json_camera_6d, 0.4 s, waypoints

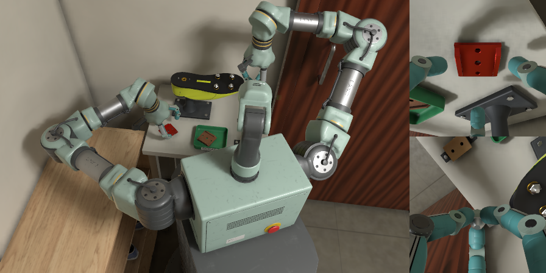R 167 -184 1180, -1 61 79, -31 -75 58, 10, tips 0 -13 145, 11 5 145, -12 6 145. L -139 -43 1324, 26 40 88, -91 -21 36, 72, tips 0 44 147, 38 -22 147, -38 -22 147. Base. Camera 1069, 1 -61 -79
{"right": {"position": [0.167, -0.184, 1.180], "rotation": [-0.949, 0.240, -0.203, -0.314, -0.754, 0.576], "gripper": 0.010, "thumb": [0.000, -0.013, 0.145], "index": [0.011, 0.005, 0.145], "middle": [-0.012, 0.006, 0.145]}, "left": {"position": [-0.139, -0.043, 1.324], "rotation": [-0.334, 0.890, -0.311, -0.907, -0.214, 0.362], "gripper": 0.072, "thumb": [0.000, 0.044, 0.147], "index": [0.038, -0.022, 0.147], "middle": [-0.038, -0.022, 0.147]}, "base": [0.000, 0.000, 0.000]}

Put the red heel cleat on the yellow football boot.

{"right": {"position": [0.167, -0.184, 1.180], "rotation": [-0.949, 0.240, -0.202, -0.314, -0.754, 0.577], "gripper": 0.000, "thumb": [0.002, 0.008, 0.133], "index": [-0.006, -0.013, 0.130], "middle": [-0.002, -0.004, 0.138]}, "left": {"position": [-0.127, -0.037, 1.348], "rotation": [-0.336, 0.890, -0.310, -0.907, -0.216, 0.361], "gripper": 0.072, "thumb": [0.000, 0.044, 0.147], "index": [0.038, -0.022, 0.147], "middle": [-0.038, -0.022, 0.147]}, "base": [0.000, 0.000, 0.000]}
